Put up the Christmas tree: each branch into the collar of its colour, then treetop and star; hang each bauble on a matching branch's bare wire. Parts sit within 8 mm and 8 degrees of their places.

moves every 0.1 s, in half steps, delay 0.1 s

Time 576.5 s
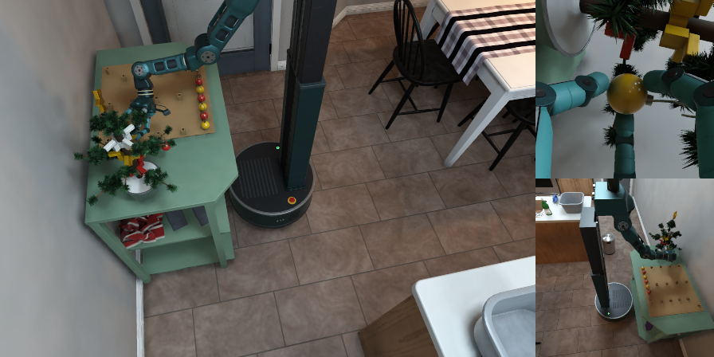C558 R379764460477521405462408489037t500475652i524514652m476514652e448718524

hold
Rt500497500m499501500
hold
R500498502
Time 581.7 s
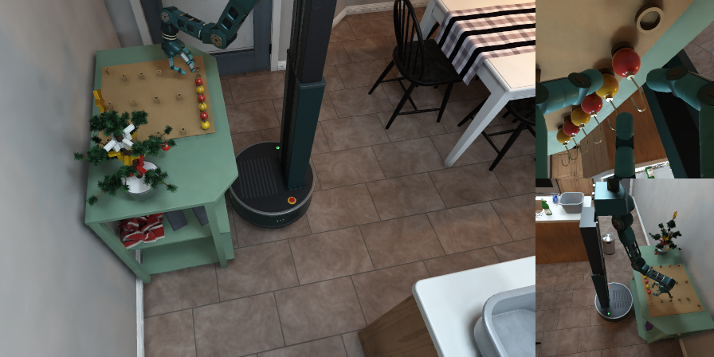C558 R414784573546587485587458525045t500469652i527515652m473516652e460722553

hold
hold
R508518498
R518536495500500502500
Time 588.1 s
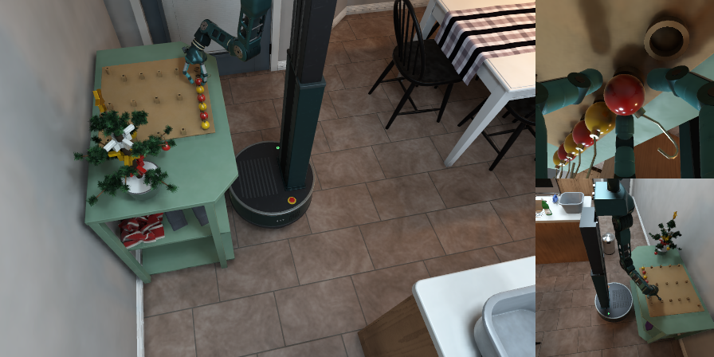C558 R423799571503595468597504522045t500469652i527516652m473515652e483731546

R494500502494510466500
R496502500492510466500
R496502500494508470500
R496500502494508472500
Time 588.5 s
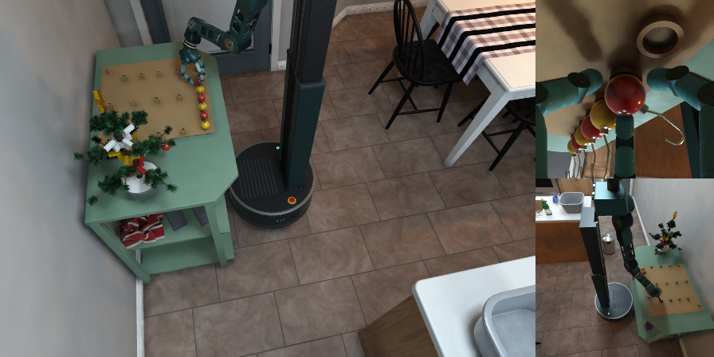C558 R423799571525589462597480516045t500469652i527516652m473515652e473727553

R498500502495506478500
R498500500497504486500
R498500500500502494500
R500500500500500498500
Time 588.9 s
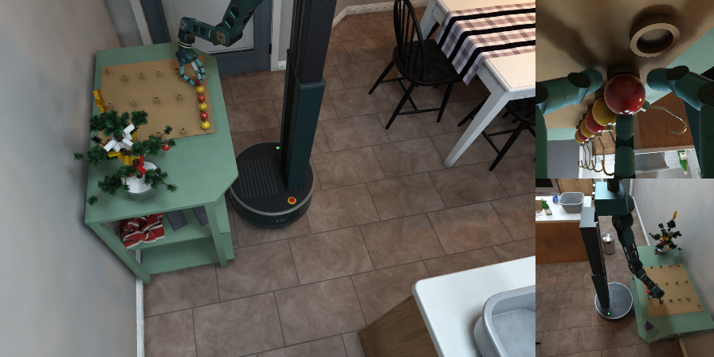C558 R423799571537582458593464512045t500469652i527516652m473515652e465723558

hold
Rt500502500i498499500m502499500
Rt500504500i496498500m504498500
hold
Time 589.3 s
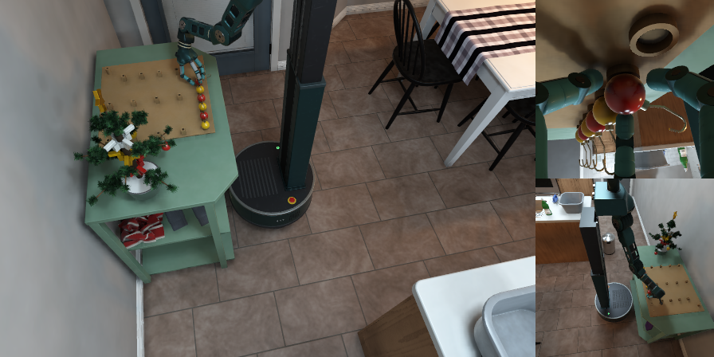C558 R423799571538582458592463512044t500470652i526515652m474515652e464723558

Rt500504500i496498500m504498500
Rt500504500i496498500m504498500
Rt500504500i496498500m501499500
Rt500501500i498499499m502499499
Rt500503498i494497497m506496497
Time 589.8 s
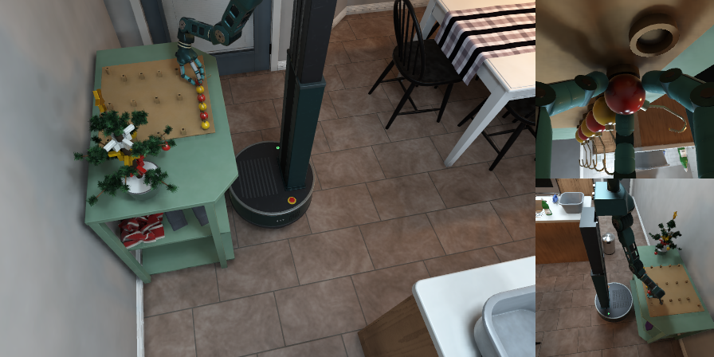C558 R423799571538582458592464512035t500475653i523513653m477513653e464723558

Rt500507497i490494495m511494495
Rt500506498i492496497m508495497
R500498500t500505498
R500492500
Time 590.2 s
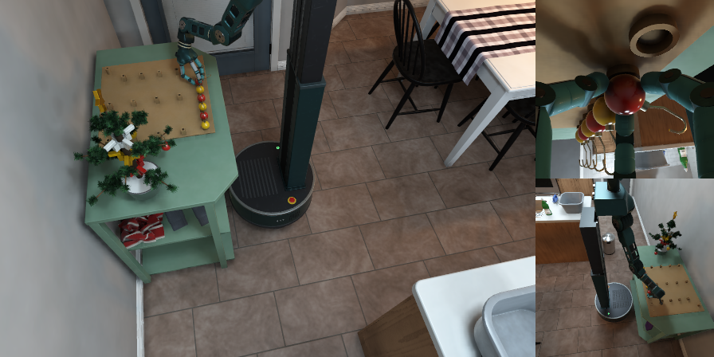C558 R423799571538582458592463512034t500475652i522512652m478513652e464723558

R500484500
R500478500
R502474500
R502468500
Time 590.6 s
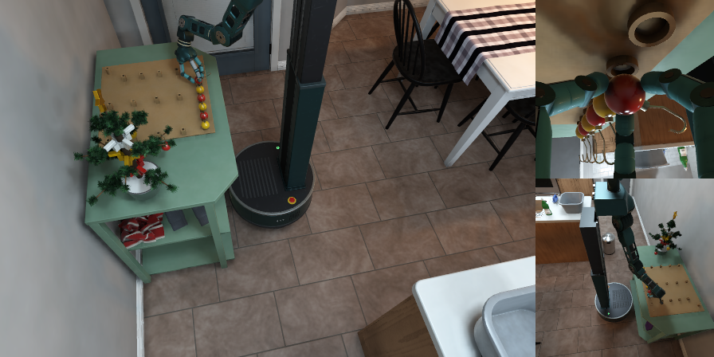C558 R422796571538582458592464512034t500475652i522513652m478513652e465723557

R500464500
R498466500
R500472498
R500484498
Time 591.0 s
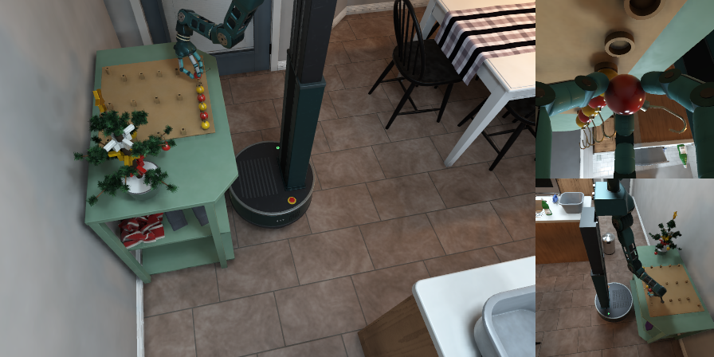C558 R423789571538582458592464512034t500475652i522513652m478513652e467724556

hold
hold
hold
R514490505498506498500
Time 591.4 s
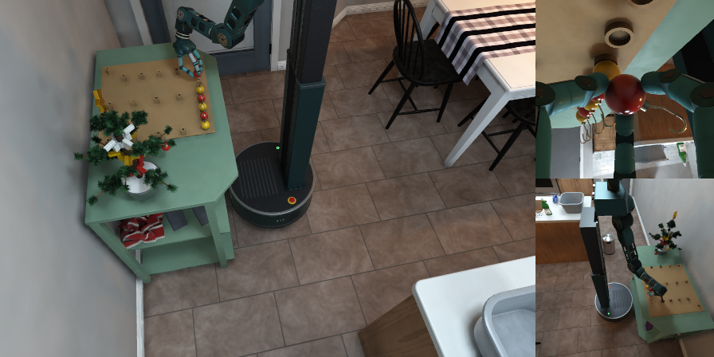C558 R423787571538582457592463512034t500475652i522513652m478513652e467725556

R531478508496512498500
R549466511496516498500
R563458514496520498500
R571452514498524500500
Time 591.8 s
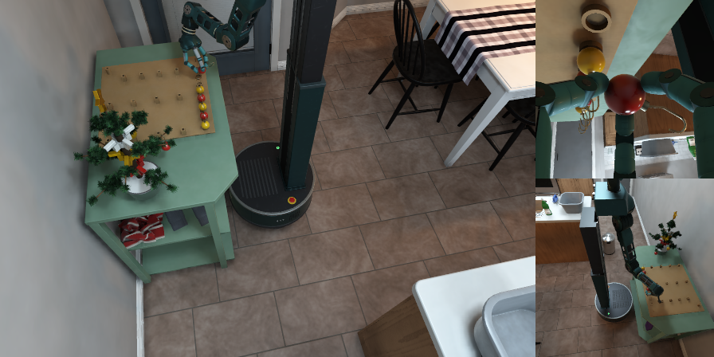C558 R430781573534581452593463504034t500475652i522513652m478513652e472726555

R571450514500526500500t500506498i491495497m509495497
R567452512502524498500t500507498i490494496m510494496
R559456508502520498500t500508497
R544468505502514498500
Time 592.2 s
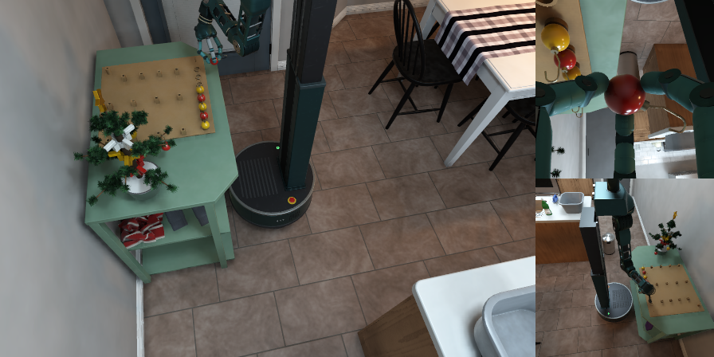C558 R445770576524581447592464486033t500475652i522512652m478513652e482730551

R528480504504510498500
R512490503
hold
R500500500
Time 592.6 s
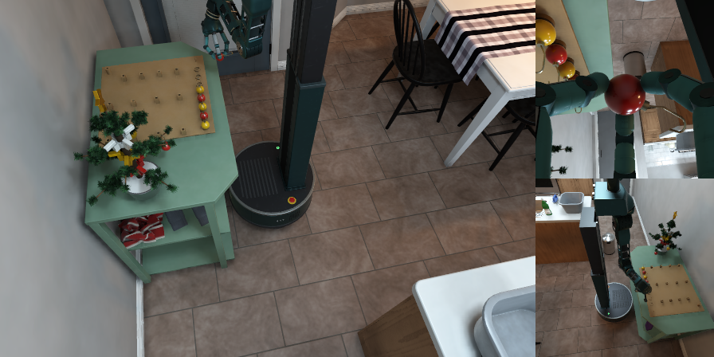C558 R450767576521582447591463480033t500475652i522512652m478513652e486731548

hold
R500502500
R500508500e500508500
R500522500e500522500
R500536500e500536500
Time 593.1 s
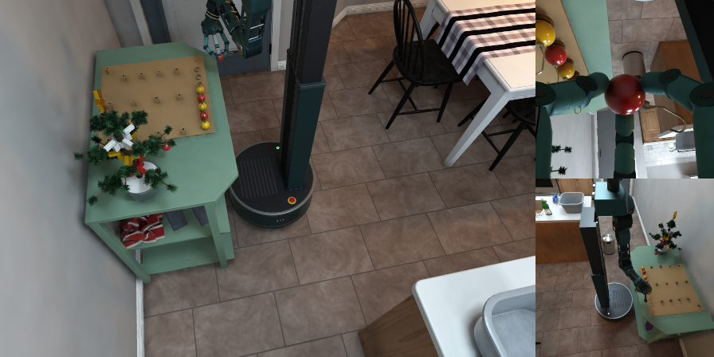C558 R450767577522582447591463480033t500475652i522512652m478513652e486731549

R500546500e502542498
R500552500e502542498
R500546500e502540498
R500540500e500540500
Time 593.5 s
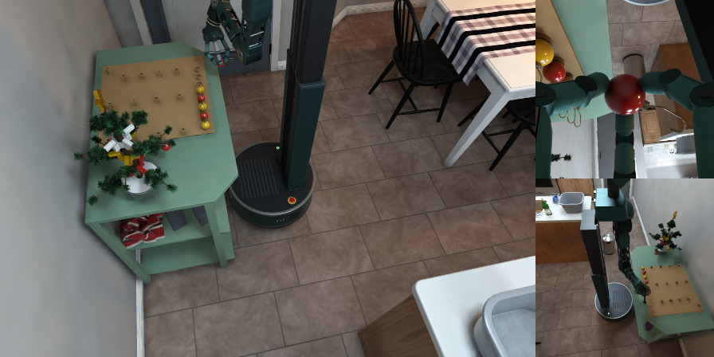C558 R450777577522582447591463480033t500475652i522512652m478513652e486740548

R500540500e500540500
R500538500e500540500
R500536500e500540500
R500538500e500540500
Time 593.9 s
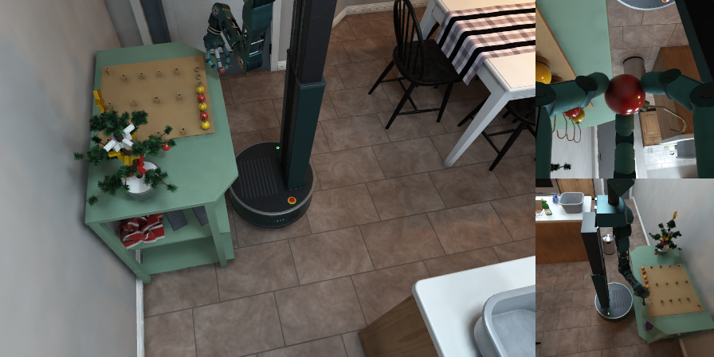C558 R450786576522582447591463480033t500475652i522512652m478513652e486749548

R500538500e500540500
R500528500e498540502
R500512500e498526502
hold
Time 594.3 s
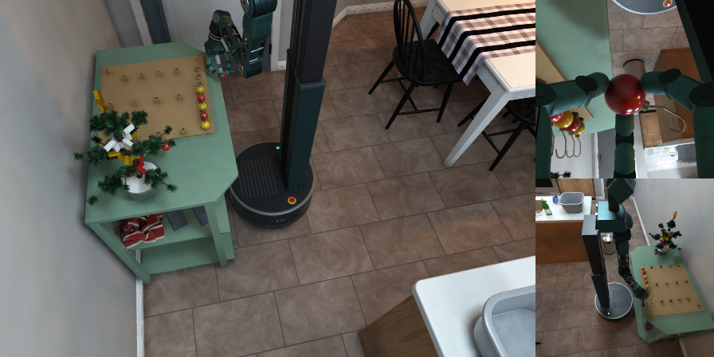C558 R450794577522582447591463480033t500475652i522512652m478513652e486757548

hold
hold
hold
R482500507508490502500
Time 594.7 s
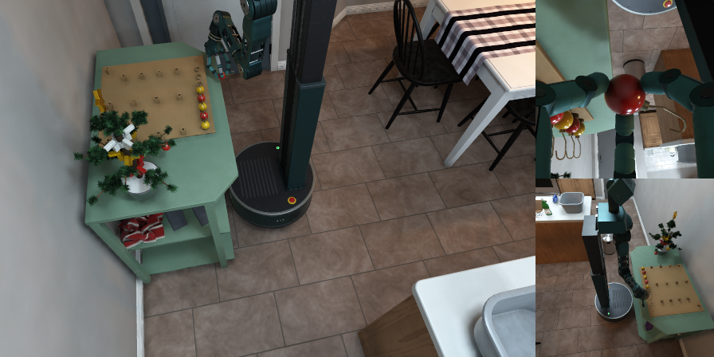C558 R450794577522582447591463480033t500475652i522512652m478513652e486758549

R463500514518478501500
R439498520530466500500
R419496521538460500500
R414496507546458497500
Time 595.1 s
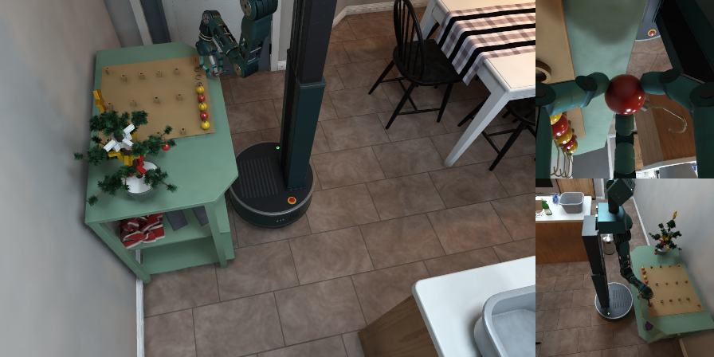C558 R441794581530589467594466492033t500475652i522512652m478513652e481757550

R419500493552458497500
R429500482554462499500
R437498478554464501500
R443498481553462507500
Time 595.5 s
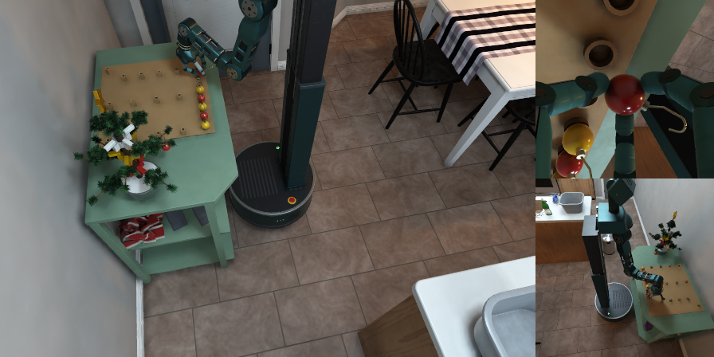C558 R424794580536593513593463507033t500475652i522512652m478513652e474757545

R447498487553462511500
R451496491551460515500
R453496493547458519500
R455494487543456521500
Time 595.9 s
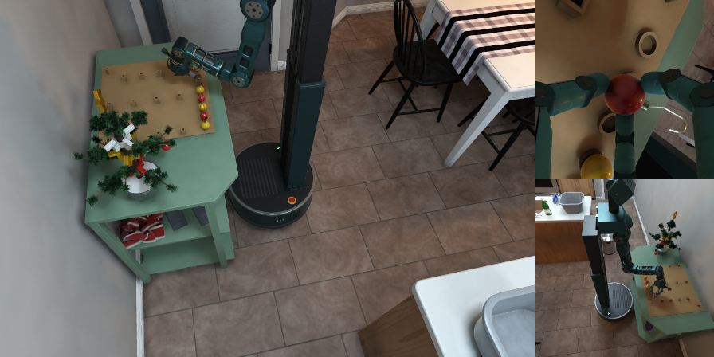C558 R412793579517581556592466521033t500475652i522512652m478513652e478759537

R458492474539452520500
R461490452535448520500
R464490430531446520500
R469488414523450517500
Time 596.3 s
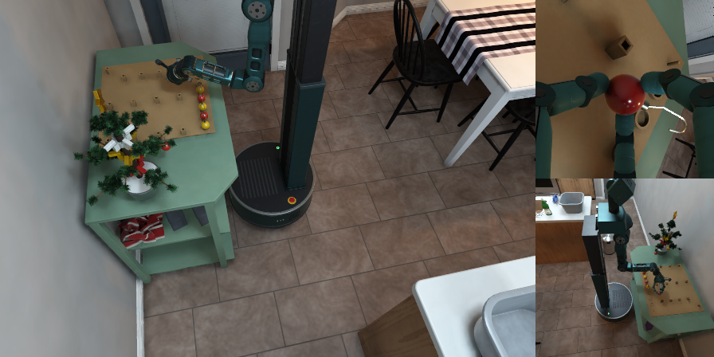C558 R401790571481561577584470544033t500475652i522512652m478513652e490760533

R476488403517454513500
R486490399511456511500
R494492396507458510500
R502494398504462506500
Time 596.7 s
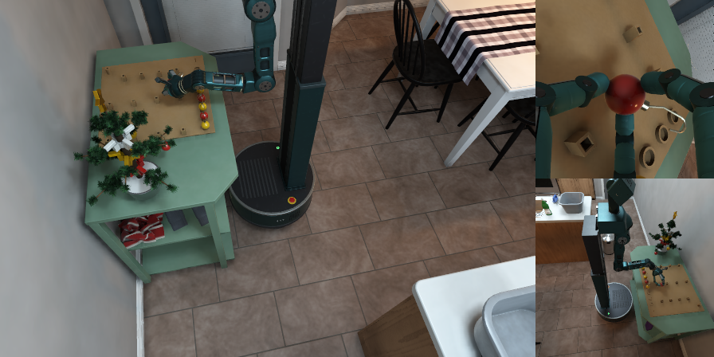C558 R396787550449548571568471568033t500475652i522512652m478513652e501760533

R508494397502464504500
R512494397500466502500
R518496399502466502500
R522496400502466500500
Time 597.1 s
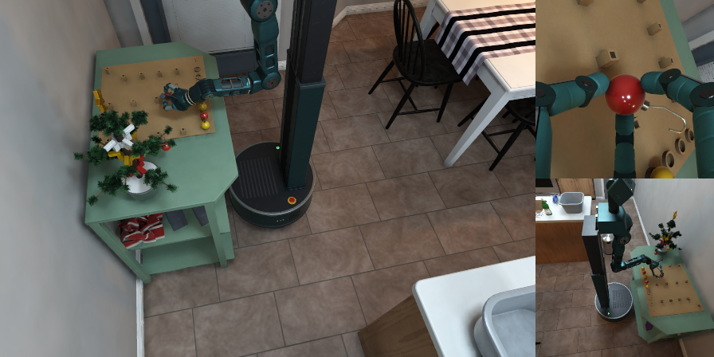C558 R397785527430544556548471583033t500475652i522512652m478513652e505760536

R526496400502466500500
R532498402504466500500
R536500402506466498500
R538500403508464498500
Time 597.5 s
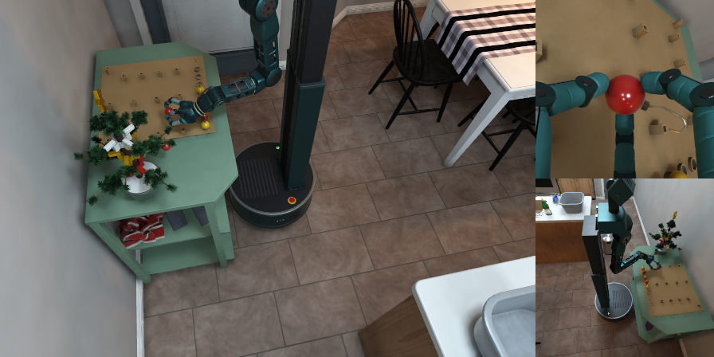C558 R403784504417542538525468591033t500475652i522512652m478513652e506759540

R540502405510464499500
R542504405514464499500
R542504405518464501500
R544508407522464503500
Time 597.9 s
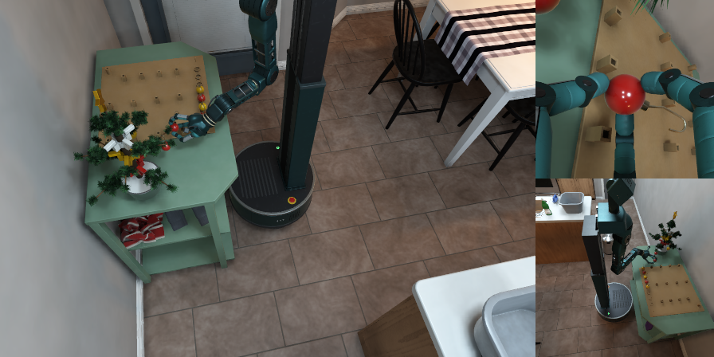C558 R412784482410539518500459591033t500475652i522512652m478513652e503760542

R544510405526462504500
R540510405530460506500
R536510404535462510500
R532512402539462514500
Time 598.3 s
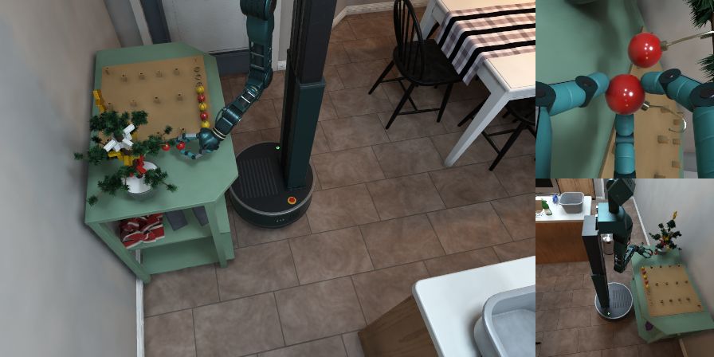C558 R421786461406533499478440577033t500475652i522512652m478513652e498760537

R526514400543460515500
R516512401547462517500
R508512403549464519500
R498512408551464517500
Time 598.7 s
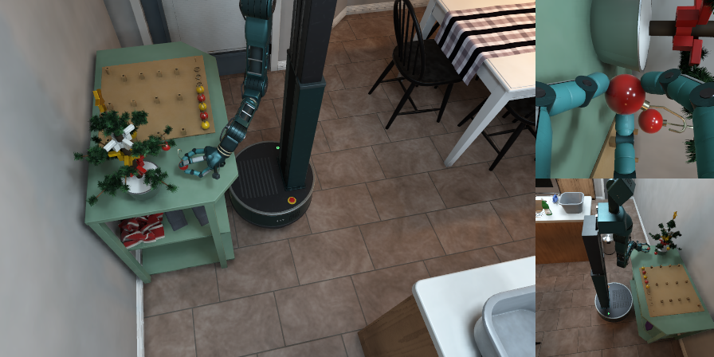C558 R426789439405523481471415544033t500475652i522512652m478513652e493760523

R489510411553466517500
R480506409553468517500
R472500410551472517500
R463484414539484514500
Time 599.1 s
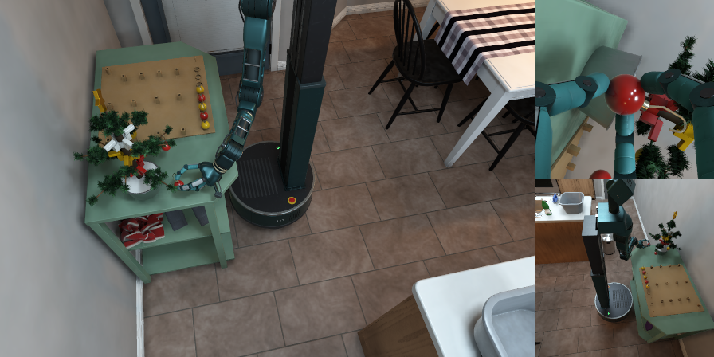C558 R423790418408521467478402500033t500475652i522512652m478513652e489755504

R459468420521498511500
R468454436494514506500
R479450455472526504500
R490460475468524502500
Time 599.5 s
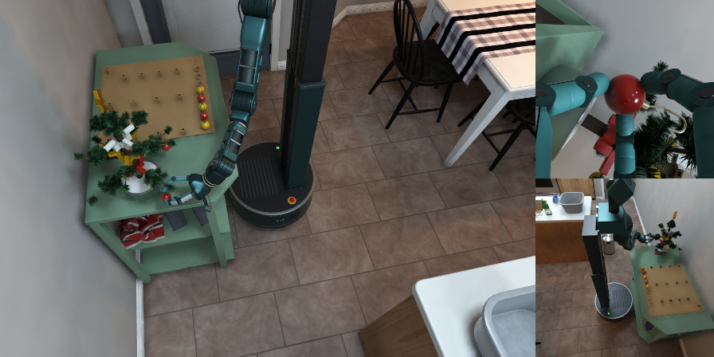C558 R415783402406516471485401493033t500475652i522512652m478513652e483743482

R499476488476516499500
R502492498488508499500
R500498500
hold
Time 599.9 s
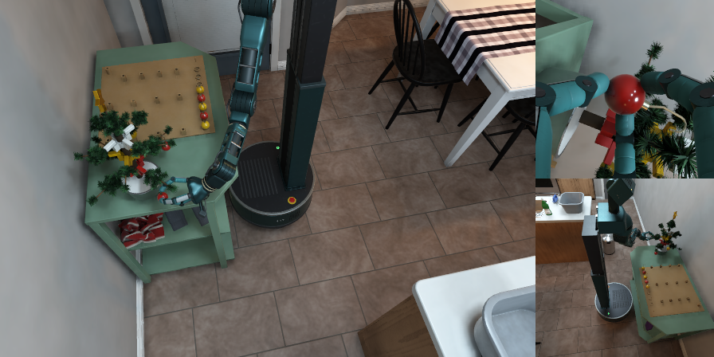C558 R415778400403512479486401509033t500475652i522512652m478513652e483738476

hold
R502500506
R507502514500498500500
R511502517
R511502517498498502500
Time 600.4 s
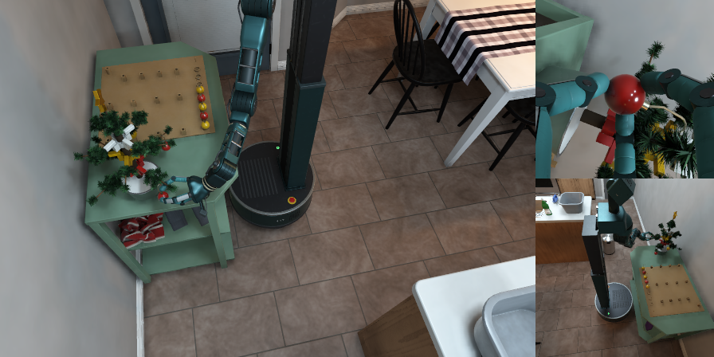C558 R415778401403512479486401509033t500475652i522512652m478513652e483740478

R513504517
R513510519
R509514511502502500500
R504516506504502502500
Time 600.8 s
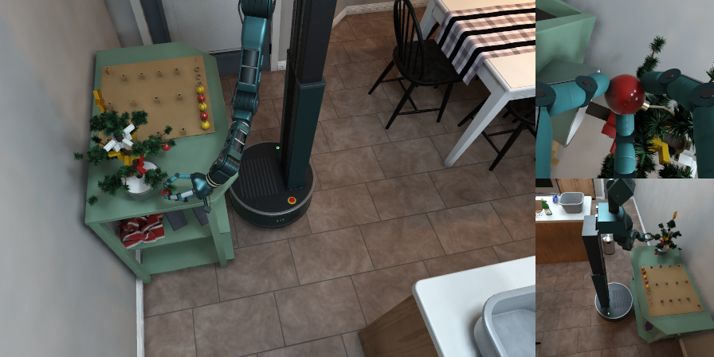C558 R418779405403511477486401510033t500475652i522512652m478513652e485745484

R500512502506500502500
R498508502506500502500
R498504504506500502500
R500504506508500502500
